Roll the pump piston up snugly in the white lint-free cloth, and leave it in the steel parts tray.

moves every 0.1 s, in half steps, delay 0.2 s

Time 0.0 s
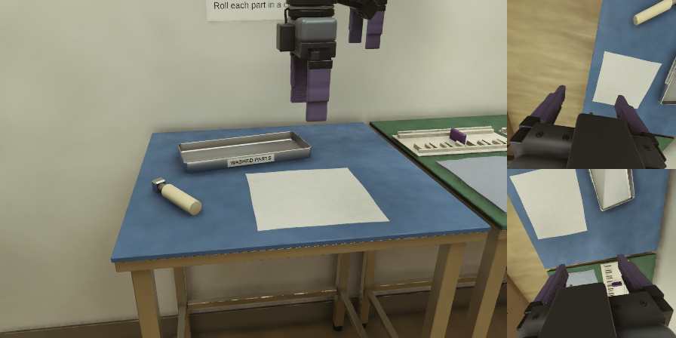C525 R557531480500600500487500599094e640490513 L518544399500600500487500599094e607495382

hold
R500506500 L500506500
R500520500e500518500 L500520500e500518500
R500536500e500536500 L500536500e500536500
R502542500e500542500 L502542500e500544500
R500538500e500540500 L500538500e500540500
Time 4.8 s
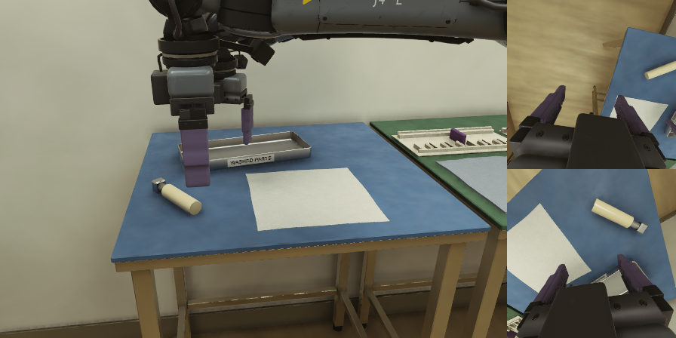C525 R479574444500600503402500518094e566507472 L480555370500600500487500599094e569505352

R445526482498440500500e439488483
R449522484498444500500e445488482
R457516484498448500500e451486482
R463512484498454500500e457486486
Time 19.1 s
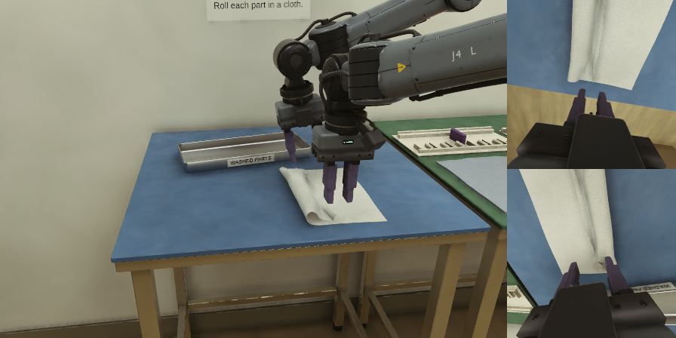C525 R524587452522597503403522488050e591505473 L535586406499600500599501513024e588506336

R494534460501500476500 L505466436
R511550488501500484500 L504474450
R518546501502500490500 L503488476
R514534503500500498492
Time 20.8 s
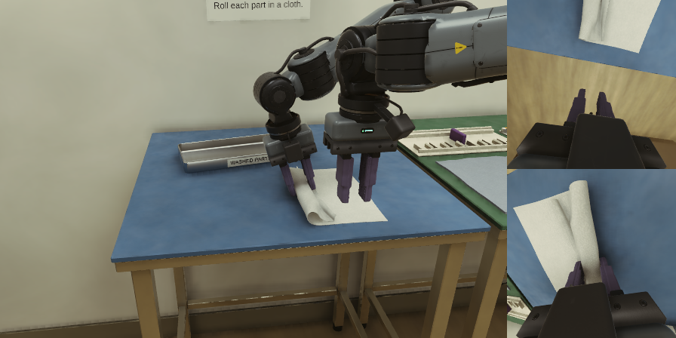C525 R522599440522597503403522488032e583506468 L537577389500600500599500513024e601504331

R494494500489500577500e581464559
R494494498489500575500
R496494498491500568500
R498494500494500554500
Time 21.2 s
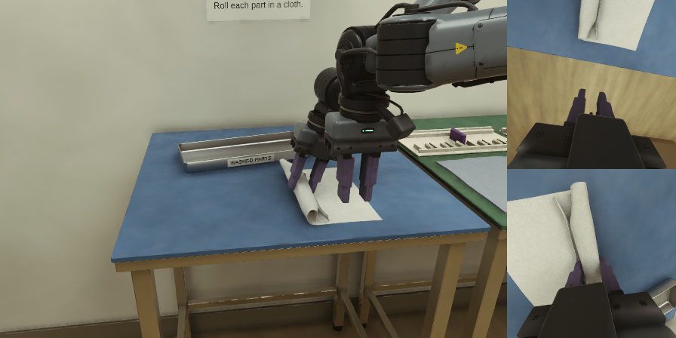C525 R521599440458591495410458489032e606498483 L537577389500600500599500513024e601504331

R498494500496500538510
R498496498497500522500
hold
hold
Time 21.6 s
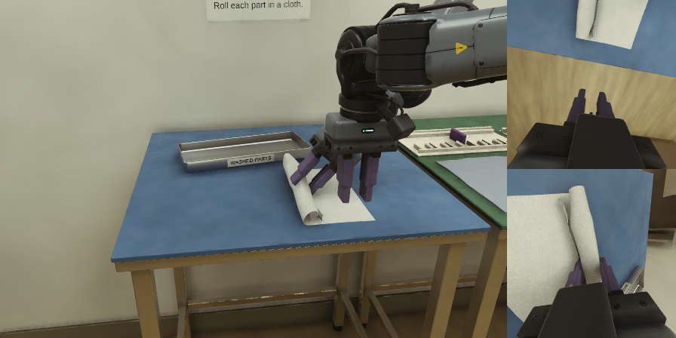C525 R521598440432573491427432491032e609496484 L536577389500600500599500513024e601504331

hold
hold
R504504502502500496512
R506500502503500482500
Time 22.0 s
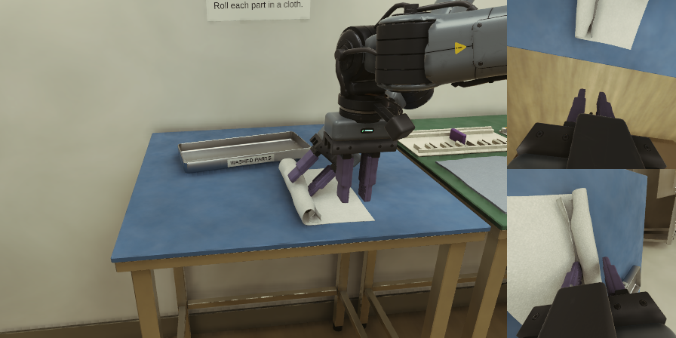C525 R520597440432572491428431491042e610496484 L536577389500600500599500513024e601504331

R516504503505500466509
R508504502506500448500
R500508502509500434500
R492502498511500425500
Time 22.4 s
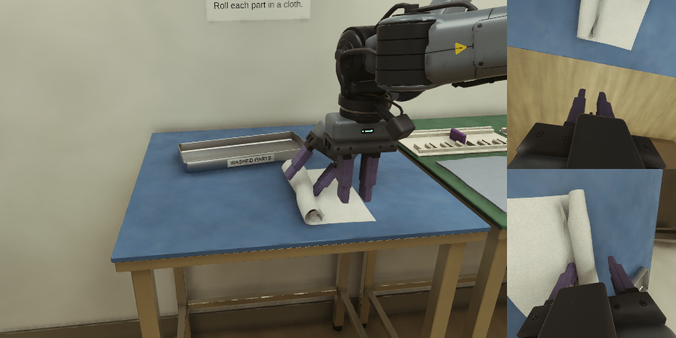C525 R522597440446584493417445490060e610496485 L537577389500600500599500513024e601504331

R494500498511500419497
R496500500509500420500
R500502500509500422500
R508504500507500434500
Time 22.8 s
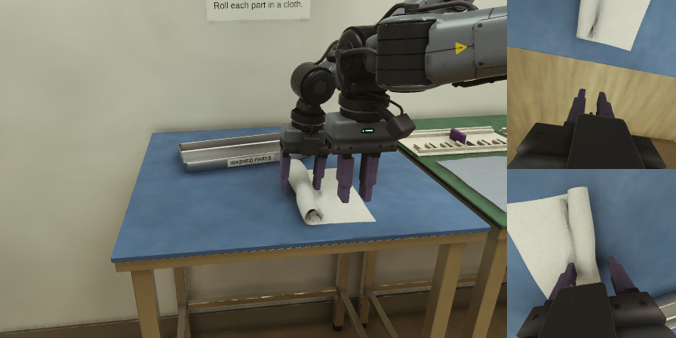C525 R520598440507600501401507488061e591505474 L536577389499600500599501513024e601504331

R514506499506500450500
R516506501505500472485
R508506502502500490463
hold
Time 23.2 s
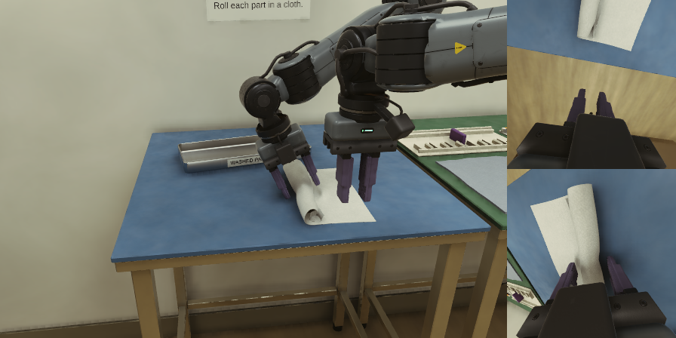C525 R522599440543590505410543489044e574507464 L536577389499600500599501513024e601504331

R498502498
hold
hold
R500502500
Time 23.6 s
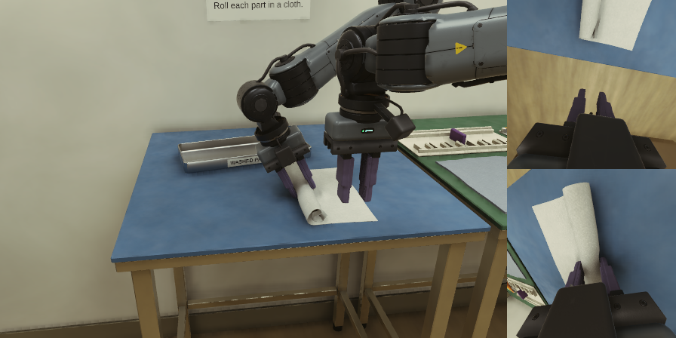C525 R523600440544590505411544489032e574507464 L536577389500600500599500513024e601504331

hold
R500502500500500504500
R498500500497500522500
R498498500494500542500
R500496502492500558500e600486550
R496494500491500570500
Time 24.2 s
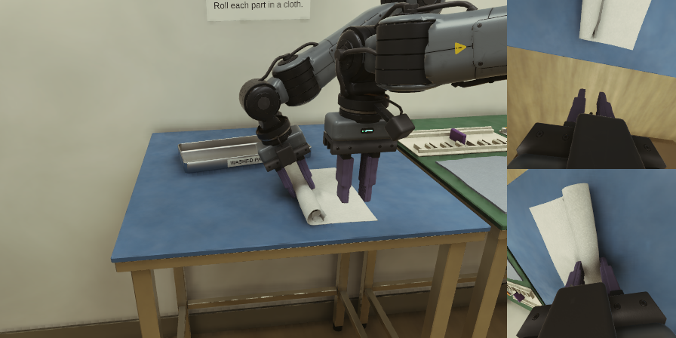C525 R522600440533594504406533489032e583506468 L536577389499600500599501513024e601504331

R494494500491500576500e595468568
R494492498491500576500
R494494498491500572500
R494494498491500568500e543476520
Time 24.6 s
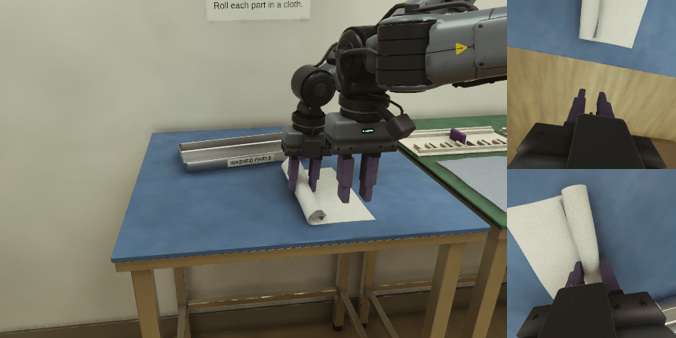C525 R522599440479598498403478488032e603500482 L537577389500600500599500513024e601504331

R496494500492498554500
R498496498496498538510
R496496502497500522500
hold
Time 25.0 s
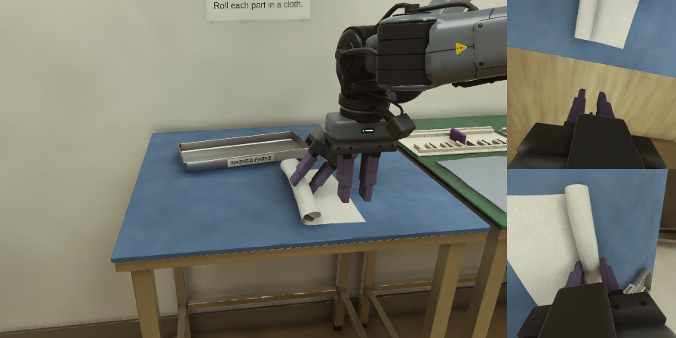C525 R521598440440579492421439490032e609497485 L537577389500600500599500513024e601504331

hold
R504502500502500496511
R506500500503500484500
R514502501505500466509
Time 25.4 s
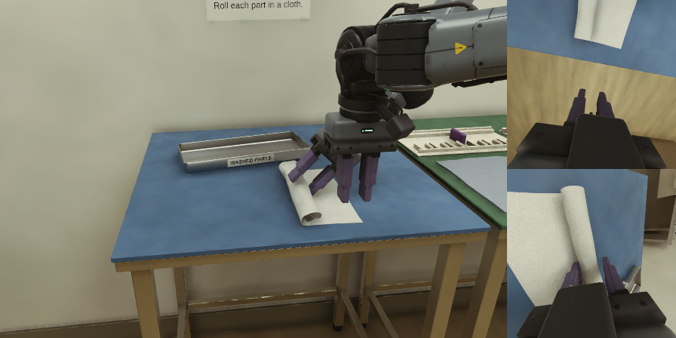C525 R520597440432573491428431491042e609496485 L536577389500600500599500513024e601504331

R506504502506500448500
R500506500507500434500
R492502498509500426500e438532457
R494502500511500419497e419538435
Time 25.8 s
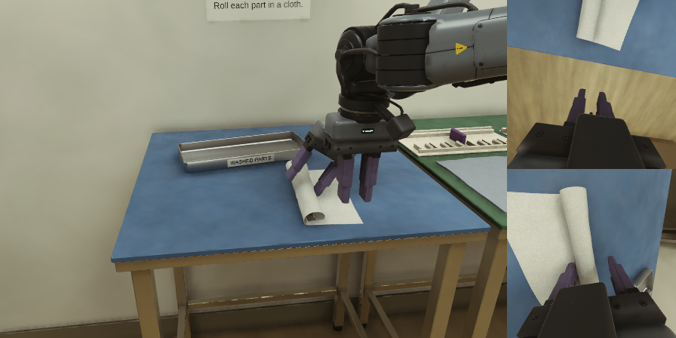C525 R522597440457590495411456489060e606499484 L537577389500600500599500513024e601504331

R496502500511500419500
R498500500511500423500
R506502500507500434500
R514506499506500450482
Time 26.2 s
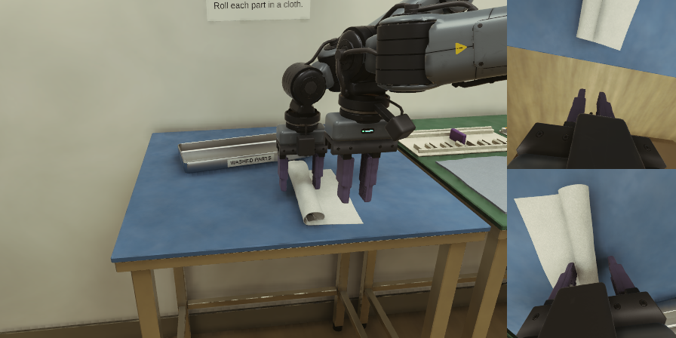C525 R521598441514599502402514488060e585506470 L536577389499600500599501513024e601504331

R514506499503500472500
R508506500502500490477
R502504500
R498504500
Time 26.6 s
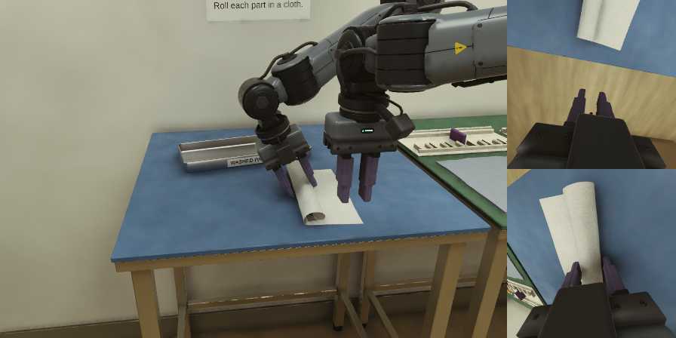C525 R523599441544590505411544489035e574507464 L536577389499600500599501513024e601504331

hold
hold
R498502500497500522500
R496502500494500546500
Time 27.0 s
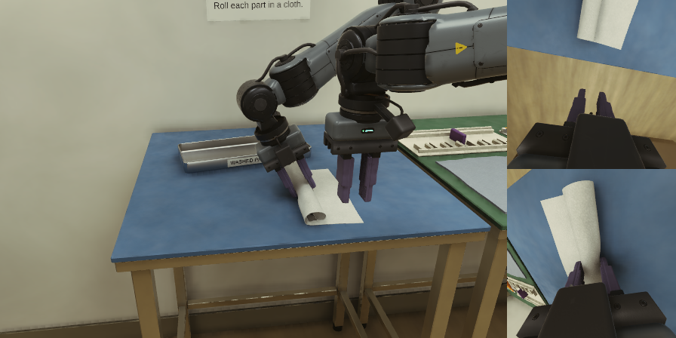C525 R523599440544590506411544489033e574507464 L536577389500600500599500513024e601504331

R500500502493500560500
R496496500491500570500e605476562
R494494498489500577500
R494494498489500579500
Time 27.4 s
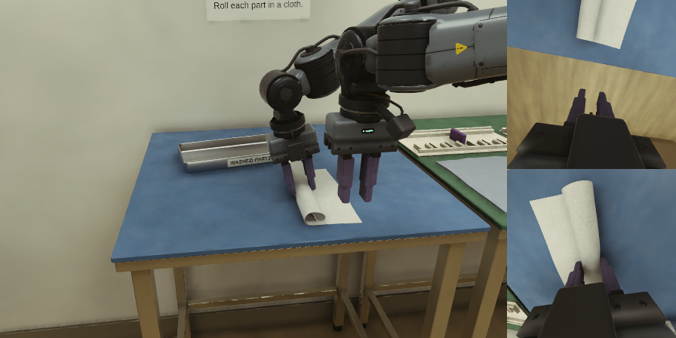C525 R522599441509600502401509488032e594504475 L537577389500600500599500513024e601504331

R494492498489500575500
R496492498491500568500e545476520
R498494498492500554500e528484503
R498494498496500540510
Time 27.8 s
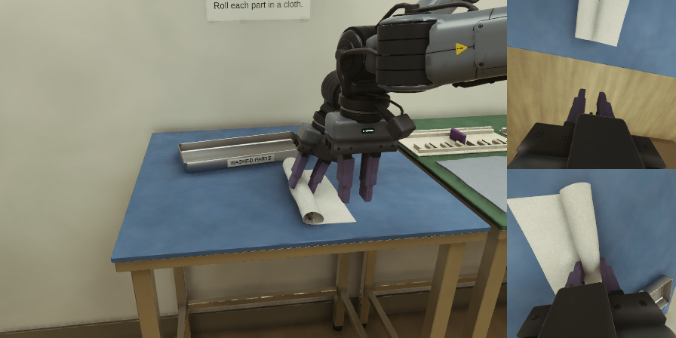C525 R521598440459591495410458489032e606499484 L537577389500600500599500513024e601504331

R496494500497500522500
hold
hold
hold
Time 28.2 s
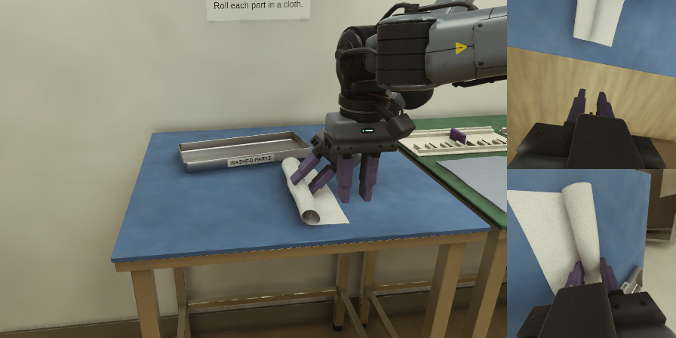C525 R521598440432573491427432491033e609497484 L536577389500600500599500513024e601504331

hold
R502502502502500498511
R506500502503500484500
R514502503505500466509
